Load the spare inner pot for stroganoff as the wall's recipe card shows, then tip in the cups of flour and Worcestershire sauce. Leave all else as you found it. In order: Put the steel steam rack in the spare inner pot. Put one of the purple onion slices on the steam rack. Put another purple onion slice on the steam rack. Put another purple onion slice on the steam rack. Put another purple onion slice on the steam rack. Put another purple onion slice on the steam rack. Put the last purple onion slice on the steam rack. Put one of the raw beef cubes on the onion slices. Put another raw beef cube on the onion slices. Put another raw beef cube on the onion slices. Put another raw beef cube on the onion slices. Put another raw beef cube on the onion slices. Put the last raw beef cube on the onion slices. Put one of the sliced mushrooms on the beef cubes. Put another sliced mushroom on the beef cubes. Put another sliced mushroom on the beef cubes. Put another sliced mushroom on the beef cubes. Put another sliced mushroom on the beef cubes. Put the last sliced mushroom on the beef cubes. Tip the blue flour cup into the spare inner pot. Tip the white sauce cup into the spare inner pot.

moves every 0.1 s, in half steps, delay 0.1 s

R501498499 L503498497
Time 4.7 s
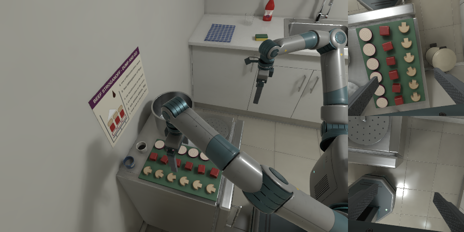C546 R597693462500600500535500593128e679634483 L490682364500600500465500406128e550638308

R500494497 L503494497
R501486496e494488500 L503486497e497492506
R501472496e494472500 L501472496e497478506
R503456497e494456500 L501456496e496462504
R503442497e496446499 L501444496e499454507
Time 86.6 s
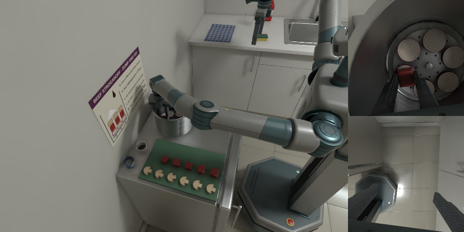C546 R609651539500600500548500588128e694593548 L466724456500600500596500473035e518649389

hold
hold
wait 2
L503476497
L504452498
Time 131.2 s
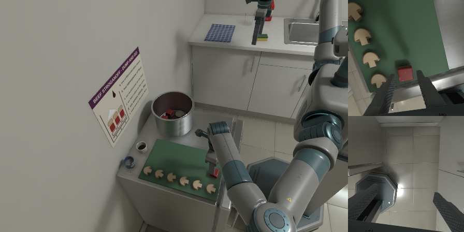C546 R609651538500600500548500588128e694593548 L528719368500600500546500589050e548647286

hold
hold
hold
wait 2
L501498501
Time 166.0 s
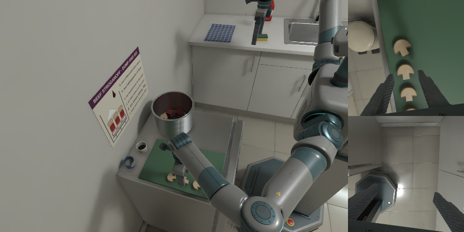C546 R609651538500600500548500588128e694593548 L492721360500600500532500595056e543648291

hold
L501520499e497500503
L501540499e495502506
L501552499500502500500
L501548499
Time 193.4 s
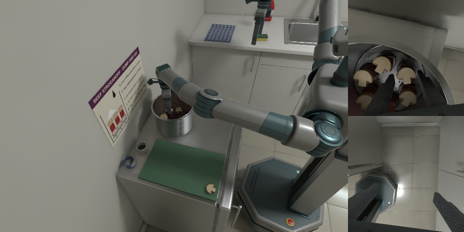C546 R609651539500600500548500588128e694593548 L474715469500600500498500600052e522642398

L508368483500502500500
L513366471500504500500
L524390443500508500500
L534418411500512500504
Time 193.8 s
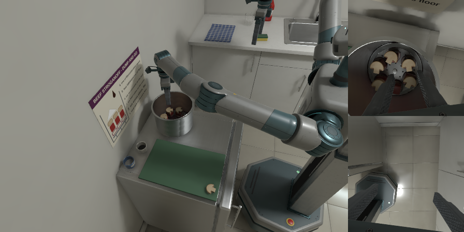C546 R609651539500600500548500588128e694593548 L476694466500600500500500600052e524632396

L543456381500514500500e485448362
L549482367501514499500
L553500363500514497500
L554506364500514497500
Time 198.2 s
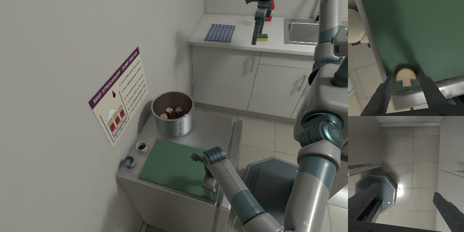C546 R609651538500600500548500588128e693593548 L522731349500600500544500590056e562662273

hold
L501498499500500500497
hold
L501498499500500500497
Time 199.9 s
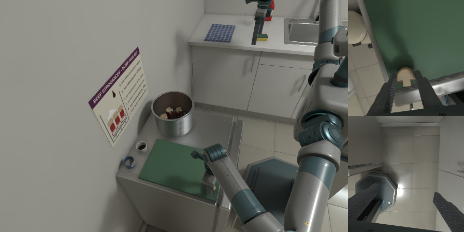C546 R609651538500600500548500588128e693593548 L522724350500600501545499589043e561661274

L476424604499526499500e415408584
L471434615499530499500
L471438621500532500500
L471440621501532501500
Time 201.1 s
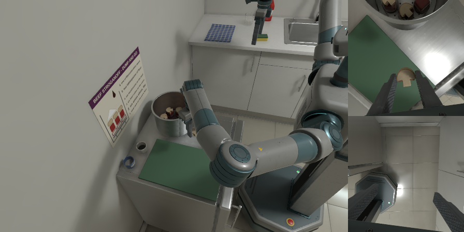C546 R609651538500600500548500588128e694593548 L507693406501600500582500557043e528626324

L467476634501532501500
L467486634501532501500
L468492632501532501500
L467496628501530501500
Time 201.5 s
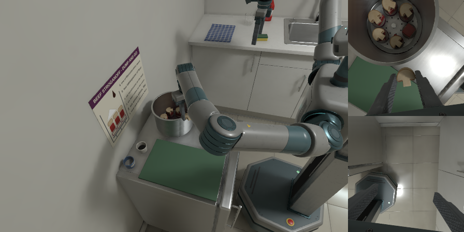C546 R609651538500600500548500588128e694593548 L501689428501600499591500541043e523622346

L468498621501528501500
L474498600501524501500
L481498576501518501500
L489498544
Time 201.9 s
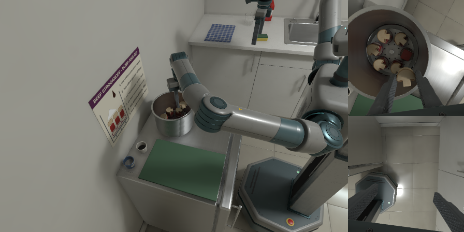C546 R609651539500600500548500588128e694593548 L495689449501600499597499525043e522624368

hold
L500500503501502501500
L500498497
L501498496501500501500
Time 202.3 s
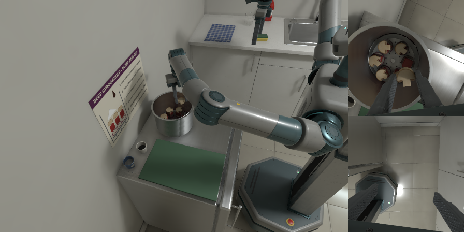C546 R609651539500600500548500588128e694593548 L494689455501600499598499520043e522625374

L500498497501500501500
hold
hold
hold
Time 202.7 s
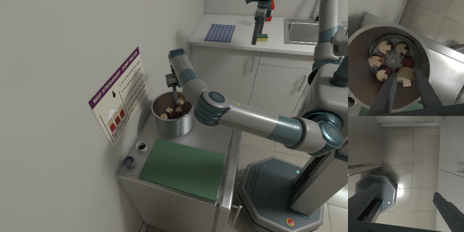C546 R609651539500600500548500588128e694593548 L493689455500600500598500520043e522625374

hold
L501498496
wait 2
L503518494
L504540496e494516500
L507570496
L507588496
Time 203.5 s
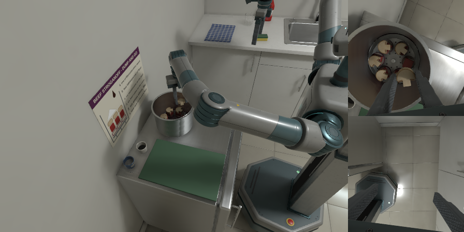C546 R609651539500600500548500588128e694593548 L494692454500600500598500520043e521626373

L507602496
L510606495
L508594497
L507576496
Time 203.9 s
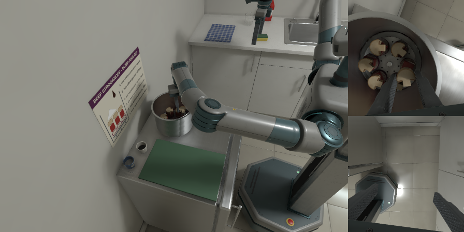C546 R609651539500600500548500588128e694593548 L495708454500600500598500520043e519633372

L506554497
L504536496
L503520497
L503508497500500500509
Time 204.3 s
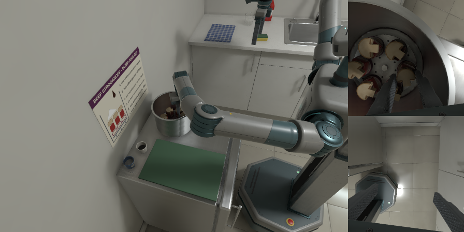C546 R609651539500600500548500588128e694593548 L495719454500600500598500520043e517638372

hold
hold
L501498499
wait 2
L498476496
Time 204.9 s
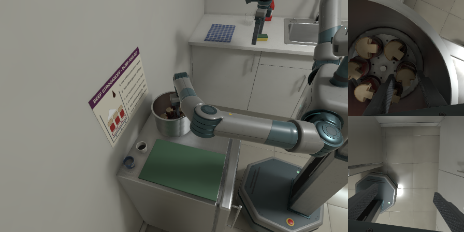C546 R609651539500600500548500588128e694593548 L496720454500600500598500520052e517639372

L498450496e507472501
L496412496
L493386496
L489370495503498503500
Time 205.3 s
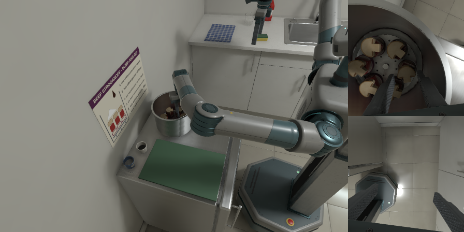C546 R609651539500600500548500588128e694593548 L495714453500600500598500520052e518635372

L483370489504494507500
L465388470510486515500
L446414446516480524520
L430448423522476529500e508476389
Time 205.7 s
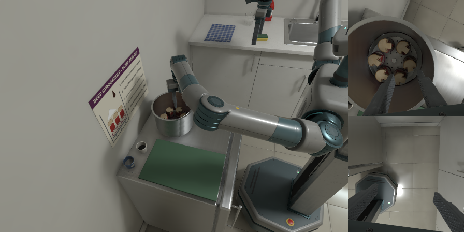C546 R609651539500600500548500588128e694593548 L492693452496600502597503523052e521625369

L420476407526474530500
L417492402528474529500
L417500402529474530500
L417504402531476529500
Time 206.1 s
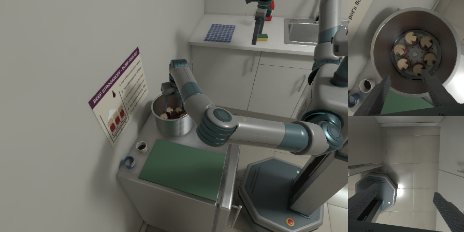C546 R609651538500600500548500588128e694593548 L481686441481597512592514536072e523623349

L418506403531476529500
L420514405532476527500e523550376
L421522406533476526500e528556383
L422532407535478524500e529564390
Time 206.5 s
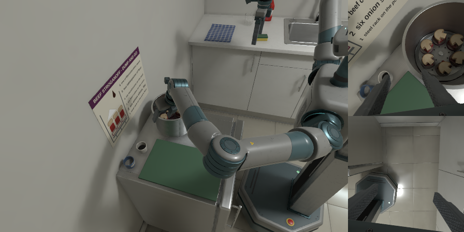C546 R609651538500600500548500588128e694593548 L467687424462589524583521552072e526630326

L425540410536480526500e531574397
L428550413537480524500e534578403
L433556417537480524500
L433562420539482523500
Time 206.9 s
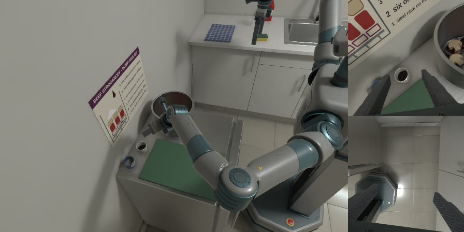C546 R609651538500600500548500588128e694593548 L454693409446577535572521566072e531641308

L436566423540484524500
L436568423540484524500
L440566424542486523500
L446560432539488520500
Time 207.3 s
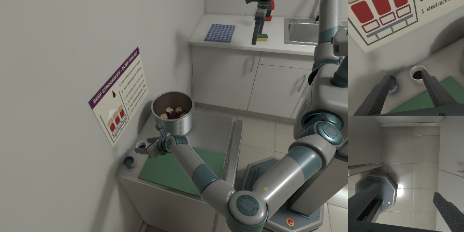C546 R609651538500600500548500588128e694593548 L441705394431557544561513578072e538655296

L454556440533490517500
L465552453527492515500
L478548468519496509500
L487544479
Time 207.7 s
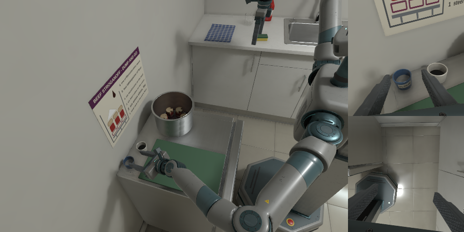C546 R609651538500600500548500588128e694593548 L434714384424542549555503583072e542667291

L494528489
L498514496
hold
hold
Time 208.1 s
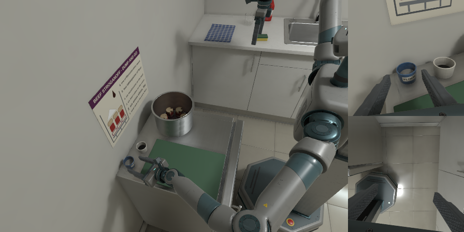C546 R609651538500600500548500588128e694593548 L431722381422537551555500584072e543672290

L503498500
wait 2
L488508510501498501500
L472520521
L456532532e473560546
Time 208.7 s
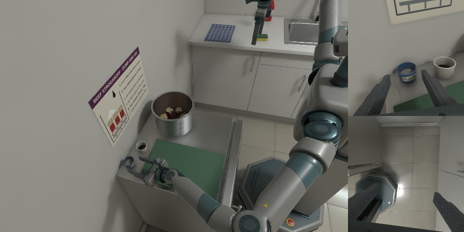C546 R609651538500600500548500588128e694593548 L431722381422536551554500584072e543673290

L450536538
L456532535
L467524526e480544542
L481512515e489532526
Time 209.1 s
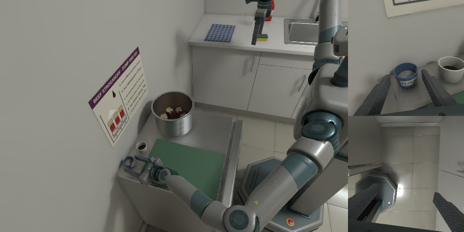C546 R609651538500600500548500588128e694592548 L424728386422536550554500584072e538682298

L492506506e495520514
Le496506507
L501496501
hold
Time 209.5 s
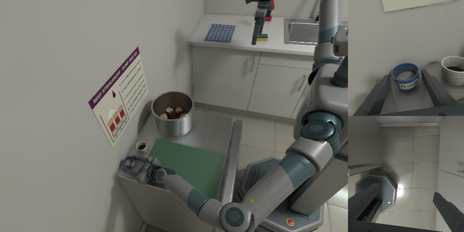C546 R609651538500600500548500588128e694593548 L420730388421536550554500584072e536685301

L503496500501500501495
hold
L503498500500500500495
hold
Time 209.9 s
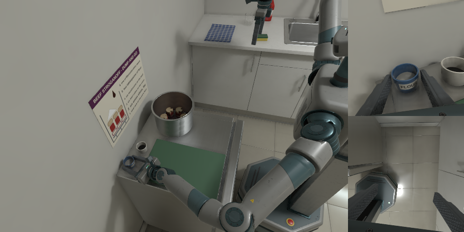C546 R609651538500600500548500588128e694593548 L420730388421535550554500584067e536686301

L501496501499500501495
hold
L503498500500500500495
hold
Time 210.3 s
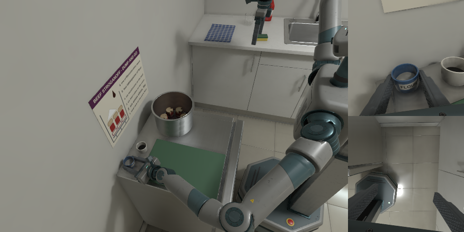C546 R609651538500600500548500588128e694593548 L420730389421535550554500584057e536686301

L503498500500500500495
hold
hold
hold
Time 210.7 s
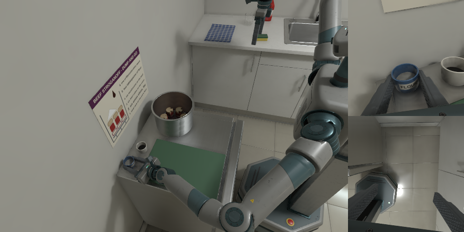C546 R609651538500600500548500588128e694593548 L420730389421535550554500584055e536686301

hold
hold
L503498503
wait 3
L503478500
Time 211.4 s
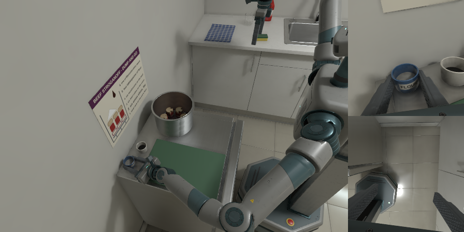C546 R609651538500600500548500588128e694593548 L420730389421535550554500584055e536686301

L504458501
L510428507e500476492
L520412519500502500500e501472490
L536402540500506500500
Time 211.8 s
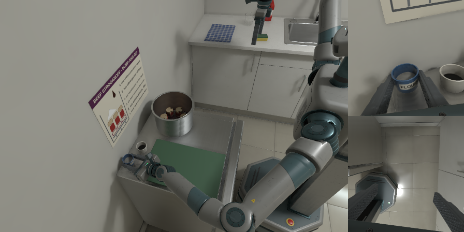C546 R609651538500600500548500588128e694593548 L420723389421535550554500584055e536683300

L551400557500510500500
L563404570500512500500
L569408576500512500500
L573412580500512500500
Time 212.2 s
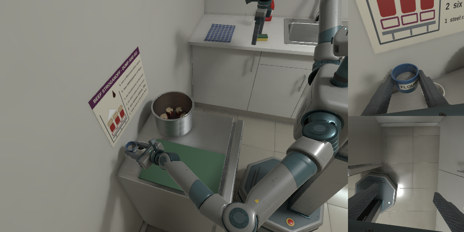C546 R609651538500600500548500588128e694593548 L428707399424536554558500582055e536678299

L574416581500512500500e485474516
L577422587500512500500e481476523
L580430590500512500500
L585442594500512500500
